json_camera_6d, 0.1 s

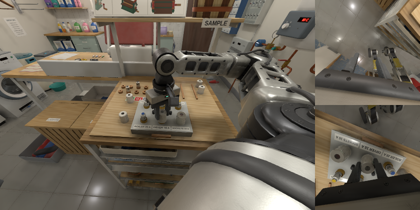R 19 38 426, 0 75 66, -87 33 -38, 36. L -354 166 199, 0 75 66, 93 -24 28, 50. Base. Head -40 41. Camera 399, 0 -75 -66
{"right": {"position": [0.019, 0.038, 0.426], "rotation": [0.501, 0.572, -0.650, -0.866, 0.330, -0.376], "gripper": 0.036}, "left": {"position": [-0.354, 0.166, 0.199], "rotation": [-0.369, -0.613, 0.699, 0.930, -0.244, 0.276], "gripper": 0.050}, "base": [0.000, 0.000, 0.000], "head": [-0.701, 0.722]}

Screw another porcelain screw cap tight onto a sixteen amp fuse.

{"right": {"position": [0.018, 0.038, 0.428], "rotation": [0.027, 0.660, -0.751, -1.000, 0.017, -0.020], "gripper": 0.030}, "left": {"position": [-0.355, 0.166, 0.199], "rotation": [-0.368, -0.613, 0.699, 0.930, -0.244, 0.276], "gripper": 0.050}, "base": [0.000, 0.000, 0.000], "head": [-0.701, 0.722]}
